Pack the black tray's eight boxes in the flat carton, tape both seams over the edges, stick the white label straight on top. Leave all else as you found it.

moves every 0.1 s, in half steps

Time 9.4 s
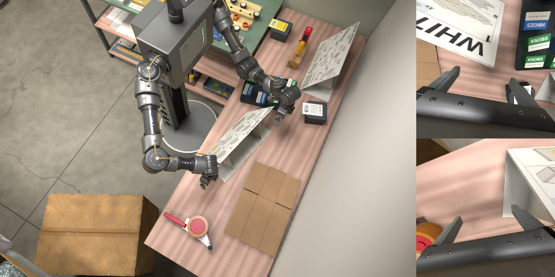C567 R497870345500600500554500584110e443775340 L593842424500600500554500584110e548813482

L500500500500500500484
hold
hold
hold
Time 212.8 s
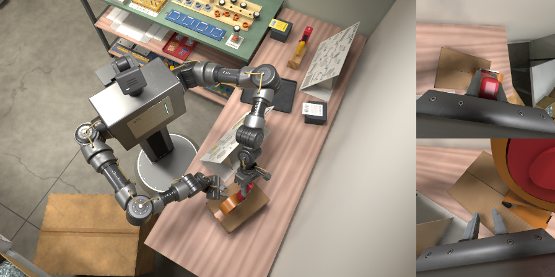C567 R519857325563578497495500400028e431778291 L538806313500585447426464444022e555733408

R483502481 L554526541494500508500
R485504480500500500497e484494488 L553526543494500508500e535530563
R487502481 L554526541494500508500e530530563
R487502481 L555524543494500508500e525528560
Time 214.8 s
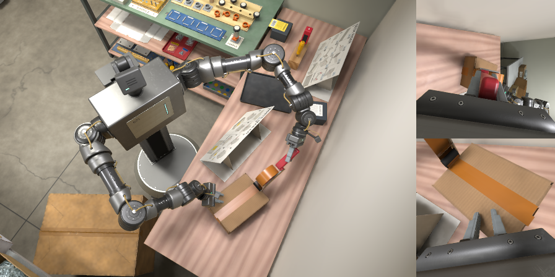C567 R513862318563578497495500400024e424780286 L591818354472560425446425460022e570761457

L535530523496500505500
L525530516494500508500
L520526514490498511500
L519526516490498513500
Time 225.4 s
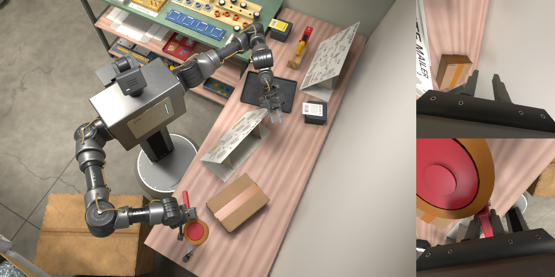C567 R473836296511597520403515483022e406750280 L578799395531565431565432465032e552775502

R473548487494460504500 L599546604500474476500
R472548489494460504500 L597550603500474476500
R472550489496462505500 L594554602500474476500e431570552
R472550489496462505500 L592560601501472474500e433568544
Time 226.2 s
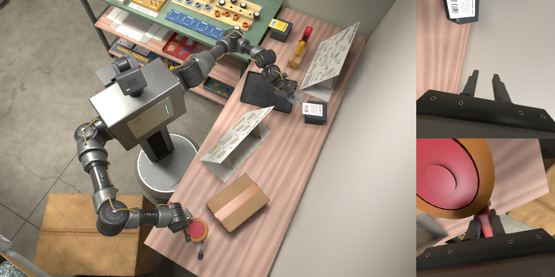C567 R463858292493598517425506434022e413757281 L615823434574548452547413486032e528803518

R479556492496460505500e522534506 L564598581503460470500e437612484
R482556491494462504500e518542504 L555608575504458469500e437628464
R483560494494466504500 L544606567505460471500e440638441
R487564494495470502500e515550505 L533596557506462474500e434660405
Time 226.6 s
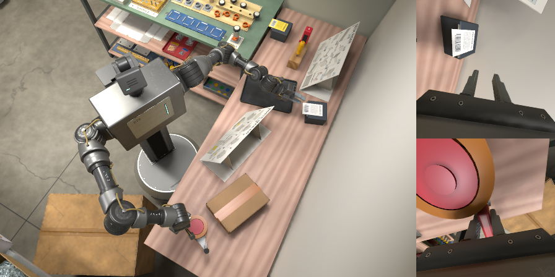C567 R459869291486598512444502417022e418764282 L626843448591534474533406494032e517824513

R491570496497480501500e510562502 L521564536504474482500e450628410
R495572497498490499500e505566503 L509530513e474568443
R498564499
R500550500
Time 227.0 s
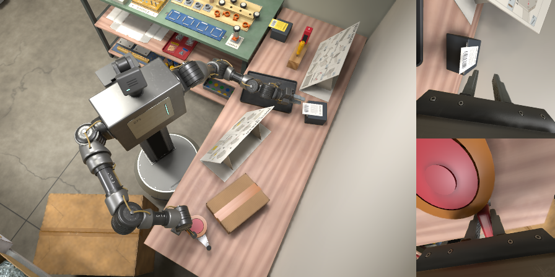C567 R458883290483598509452500412022e421776284 L629851453595527485527404495032e510840502

R502530501
R502518501499500497528 L500498500
hold
hold
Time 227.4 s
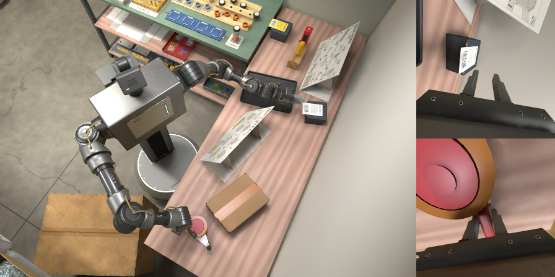C567 R458887290484598509452500412034e421780284 L629851453595527485526404496032e510840502

hold
hold
hold
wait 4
L497498501
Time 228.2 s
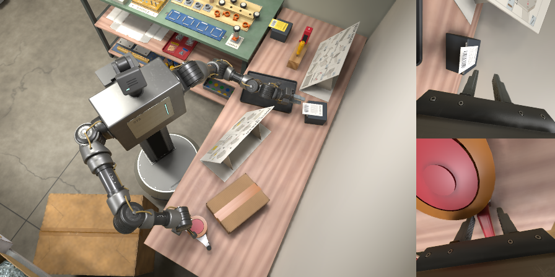C567 R458887290485598509452500412050e421780284 L629851453595527485526404496032e510840502

L495498502
hold
hold
hold
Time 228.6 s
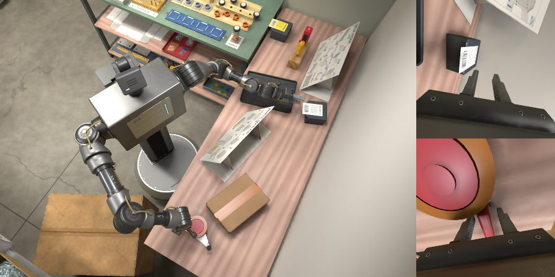C567 R458887290485598509452500412050e421780284 L628851453595527485526404496032e510840502

R500448500 L508534506502512505500
R504398502500504496500 L512568512503526512497
R517368501501514487500 L516592518505536518500
R530378507504524478500 L514590518505536518500
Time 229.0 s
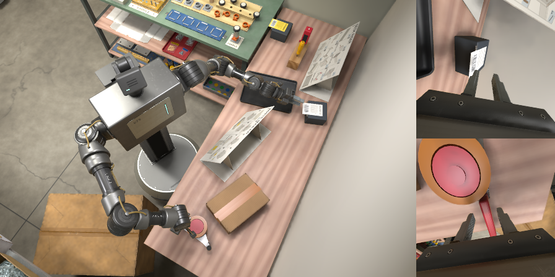C567 R458876290486599509451501413050e416769281 L630859454592531476530405492030e512836506

R550396506507532470500 L520568509505526513500e536476504
R570410506509536467495 L527542495502516510495e534496483
R589426509512538466500 L535516486500508504500e535510468
R602436513514538467460 L538506485501504503492e532512464
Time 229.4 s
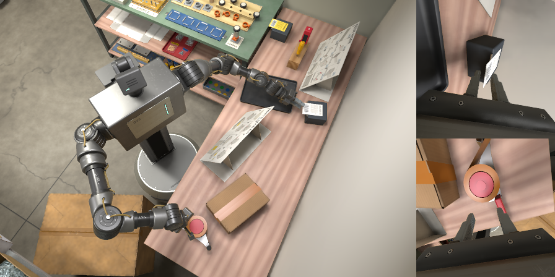C567 R469856291508599513435515425050e407762278 L634870455584539463535408484024e518834504

R612450515515536467460 L529498489
R617458515518536466466 L513494495500500500484
R619468514522538464500 L503490499
R618474513525542461500e504548497 L500488500
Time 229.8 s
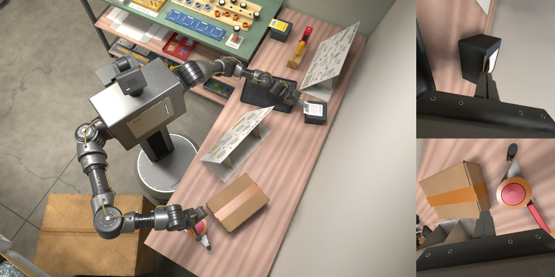C567 R493846294536591519425540448000e408766278 L639869453584538462535407485000e521834501

R607482513531544457500e488564492 L498498499
R587486512533542458500
R550492506523530469500
R520496500
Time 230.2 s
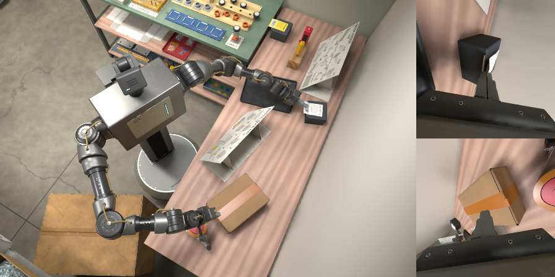C567 R509843296562575522428566477000e405777277 L639869453584538462535408484000e522834501

R503500499503502495500 L496492500
L493482501
L490468502
L486462502
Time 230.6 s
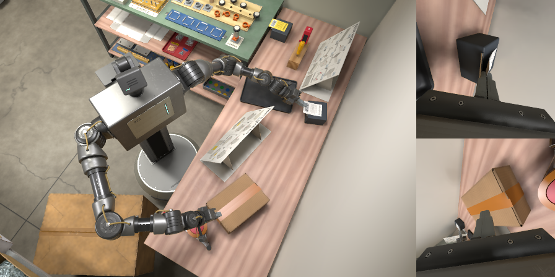C567 R510843296564574522429567479000e404778276 L638867453584539462535408484000e521833503

L486458502
L484460501502500501500
L484458497505508503500
L480458491512518508500
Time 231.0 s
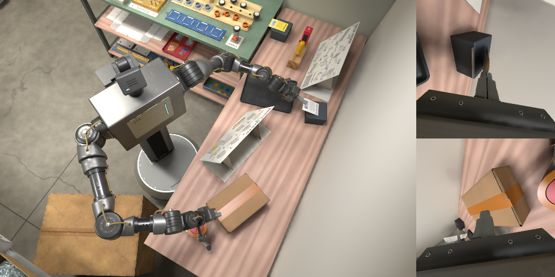C567 R510843296564574522429568479000e404778276 L635858454583540462536408482000e520829507

L476452480521536517500e541414539
L469448468531552523500e566382533
L463446461537562529500e586362519
L457448455536568530500
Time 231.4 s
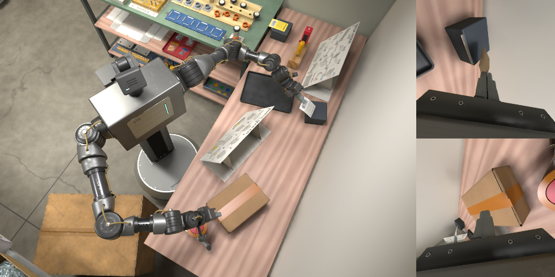C567 R510843296564574522429568479000e404778276 L630849449564557449537418456000e530810513

L449450445535570530500
L443450433529572527500
L436450421525574527500
L431452412519576526500
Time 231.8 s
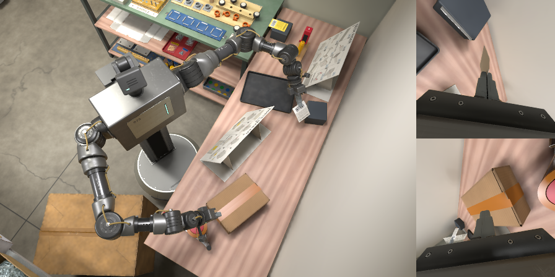C567 R510843296564574522429567479000e404778276 L621841439532575442526434430000e546786507

L426456399515576525500
L421462390509572522500
L419466382505568522500
L417470381501564522500
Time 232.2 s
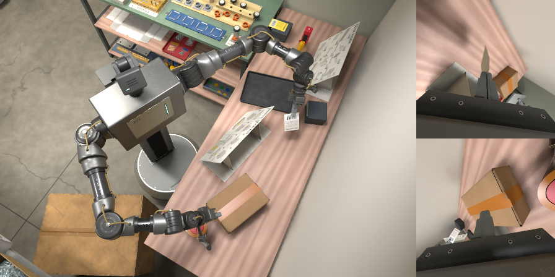C567 R510843296564574522429567479000e404778276 L607833420492582443498443418000e560768489

L417472377497560521500
L418478378493554519500
L419482376491550518500
L421486377490546517500
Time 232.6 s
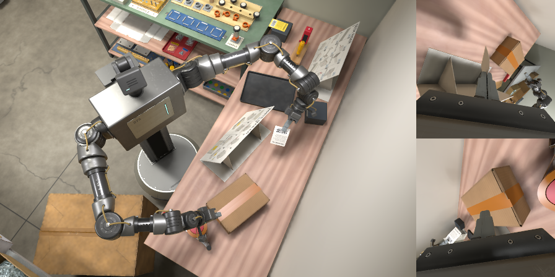C567 R510843296564574522429567479000e404778276 L591829398461578451475440424000e568760467

L422490375488542516500
L422494375489538515500
L422498375489534515500
L424500376487530514500
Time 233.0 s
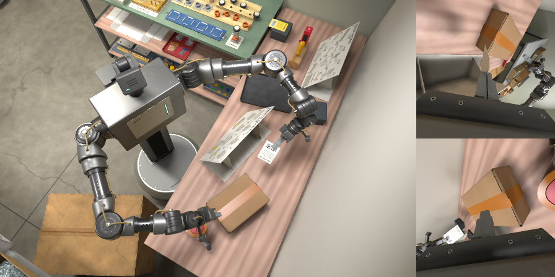C567 R510843296564574522429567479000e404778276 L574827371439569461462431438000e571759445

L424506376487528514500
L426508376488526512500
L426514376489524510500
L426518376488522507500
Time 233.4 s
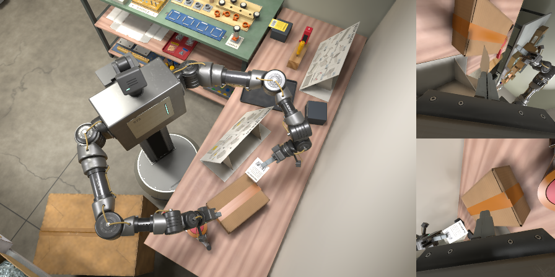C567 R510843296564574522429567479000e404778276 L559828348427561468458424451000e568763422

L427526379488518507500
L427530382489516506500
L426542385489514504500
L429546392491512500500
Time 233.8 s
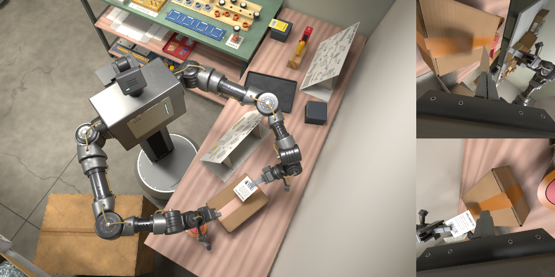C567 R510843296564574522429567479000e404778276 L545834326421555473456419462000e560771399

L452536429494506499500
L480516468
hold
hold
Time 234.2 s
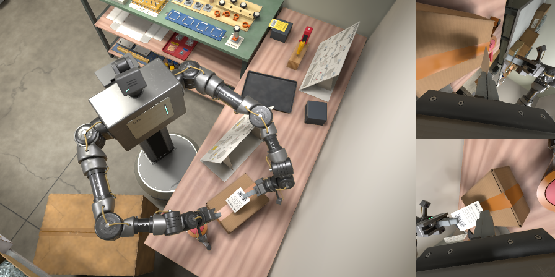C567 R509843295564574522429568479000e404778276 L538839316420555475455418466000e555776391

hold
L500500500500500500500
hold
R499500497
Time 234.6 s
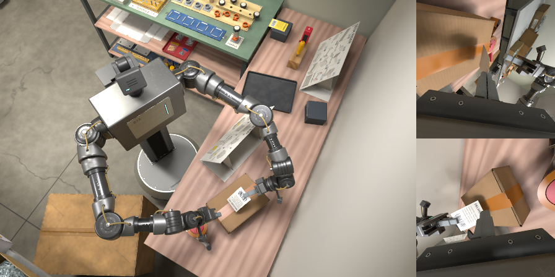C567 R510843296564574522429568479000e404778276 L539839317420555474455418466000e555776391

hold
hold
hold
hold
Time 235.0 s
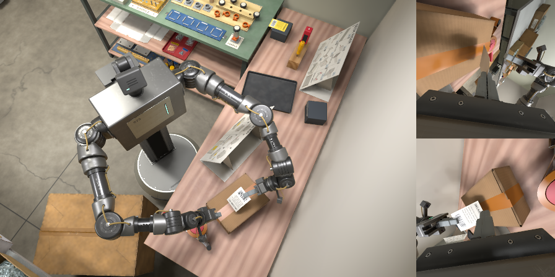C567 R510843296564574522429567479000e404778276 L539839317420555474455418466000e555776391

R511508510 L500520500498498499500
R524518520 L499540502498496499500
R533526529 L503552508
R536526528 L509544509
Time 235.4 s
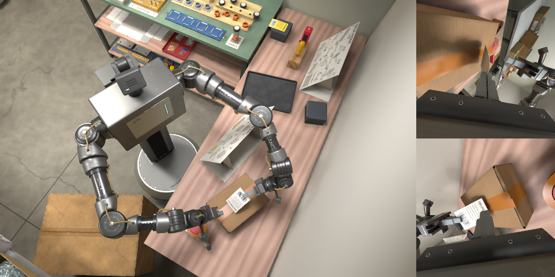C567 R513846298564574522429567479000e408780278 L539844317421555472455417466000e555779392

R534524527 L511540510
R532522526 L509538509
R531524528 L507540508
R532524526 L508542506
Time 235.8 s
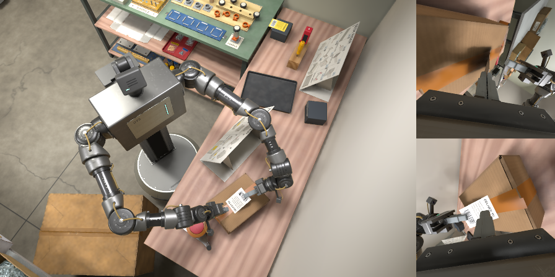C567 R519850303564574522429568479000e415784281 L541851319421555472455418466000e554784391

R532526526 L506542505
R531526523 L505540504
R523532517 L503526504
R516536514
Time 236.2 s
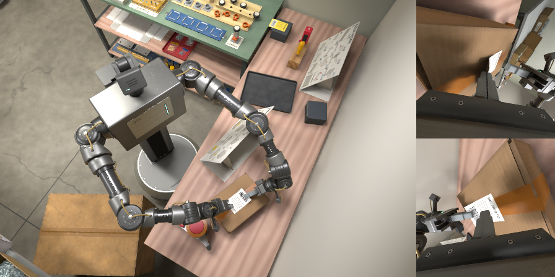C567 R525855307564574522429567479000e421788285 L542859320421555472455418466000e552790389

R509542509 L500502500
R506540507 L500500500499500497510
R504526502 L500500500501500498506
L500496500500500500509
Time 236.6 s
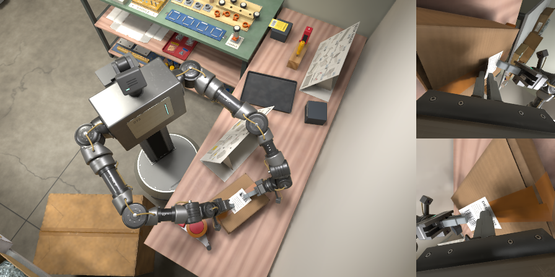C567 R527862309564574522429568479000e423792287 L542860320421555472455418466007e552789389

L500494500
L502494501
hold
R501506503 L502498501
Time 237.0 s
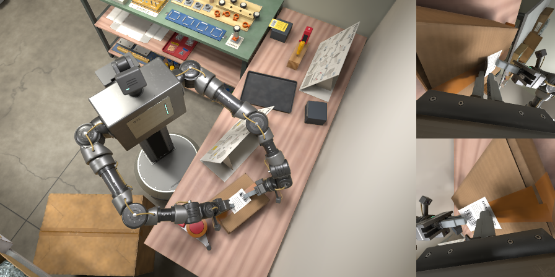C567 R527862309564573522430568479000e423792287 L542859320421555472455418466008e552789390

R503502504 L510492502
R506496505 L523484507
R509486509 L536474513
R516480514 L541470517500500500504
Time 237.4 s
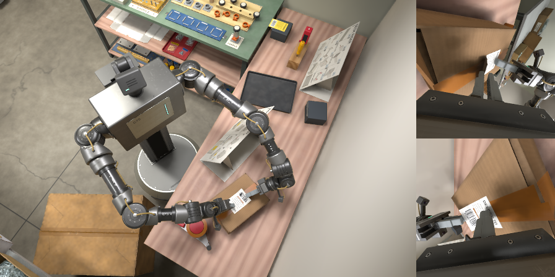C567 R527862309564574522429568479000e424792288 L544857320421555472455418466008e553787390

R526482521 L536468517
R534492527 L528470515500500500507
R532510526 L521470512
R523524517 L520474514500500500504
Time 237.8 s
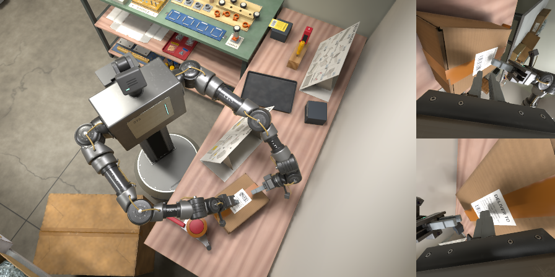C567 R533860314564574522429568479000e429791291 L551850324421555472455418466015e555784391

R511524510 L516474514
L516474514500500500503
R503498504 L514474513
R507490508 L518474513500500500503
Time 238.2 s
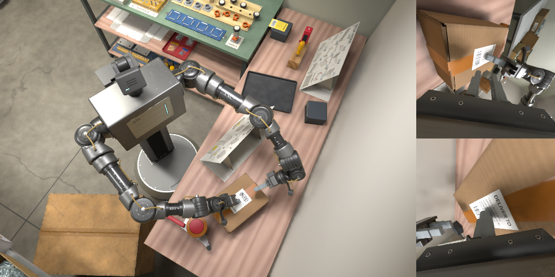C567 R534862315564574522429568479000e431793293 L554846326421555472455418466022e557780394

R522482519 L518474513
R534478527e535478523 L518474513500500500504
R534492527e536486528 L516474514
R527510522e525504527 L516474512500500500504
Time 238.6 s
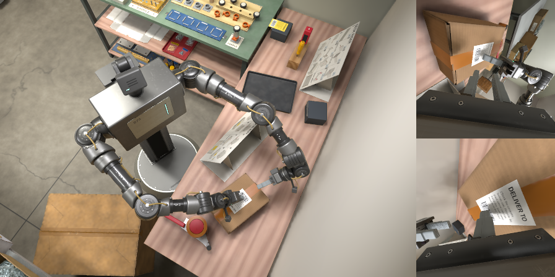C567 R539859318564574522429567479000e436790297 L558841328421555472455418466029e558777396

R516522512 L514474513
R508522506 L515474511500500500503
L515472511
R500502500 L516474512500500500504
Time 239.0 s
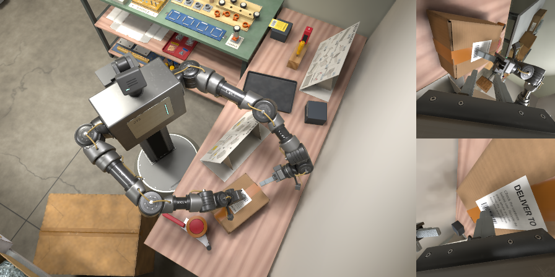C567 R542862320564573522430568479000e438792299 L561835331421555472455418466036e559773397

R495480497 L518474513
R488452492500500500510 L516476512
R478424481500500500508 L509484509
R464414472500500500528
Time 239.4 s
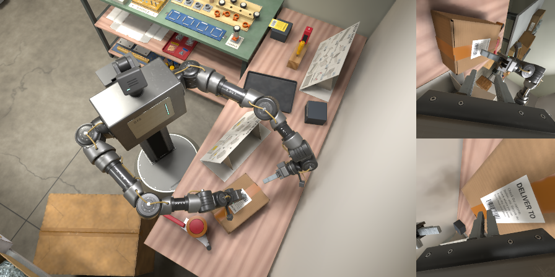C567 R540855319564574522430568479008e436788296 L564831333421555472455418466040e560771399

R444408456
R427406444500500500540
R416402434500498500531e414430433 L501500498
R417406437
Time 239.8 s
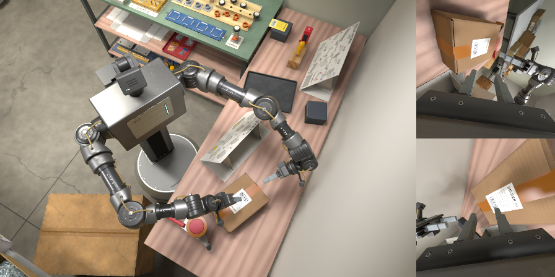C567 R528838310564574521430568479047e422777285 L564831333421555472455418466040e560771399

R443436457
R474470481
hold
R502502501
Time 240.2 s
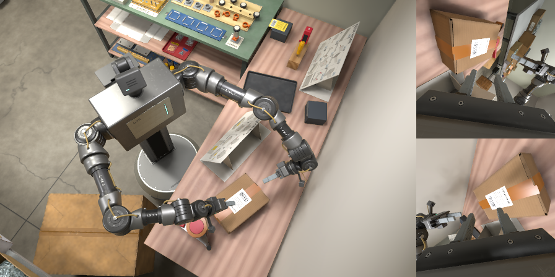C567 R520829304564574522430568478050e415771281 L564831333421555472455418466040e560771399

hold
hold
hold
R499498502 L497498501
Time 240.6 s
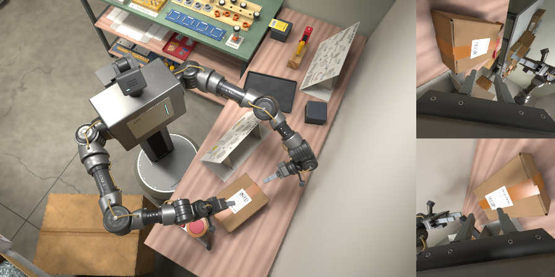C567 R520830304564574522430568478050e415771281 L564831333421555472455418466040e560771399

hold
hold
hold
hold
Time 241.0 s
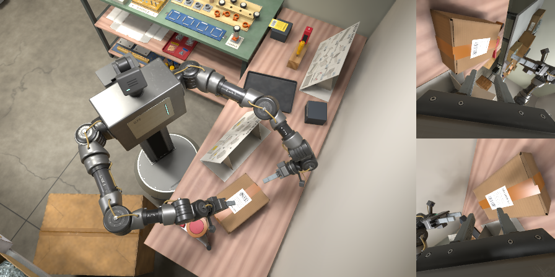C567 R521829304564574522430568478050e415771281 L564831333421555472455418466040e560771399

hold
hold
hold
hold
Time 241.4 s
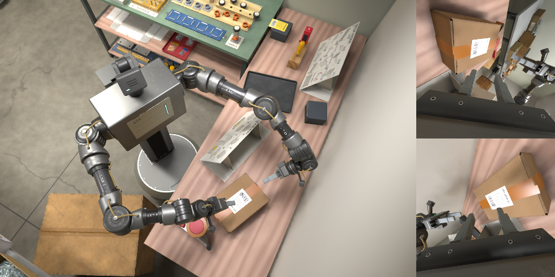C567 R521829304564574522430568478050e415771281 L564831333421555472455418466040e560771399

hold
hold
hold
hold
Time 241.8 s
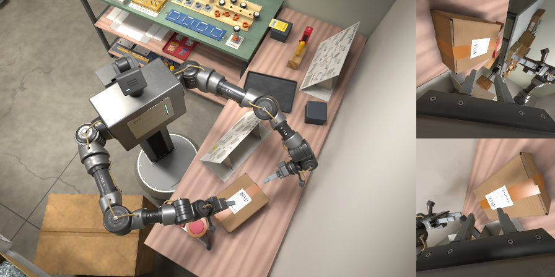C567 R521829304564574522430568478050e415771281 L564831333421555472455418466040e560771399

done
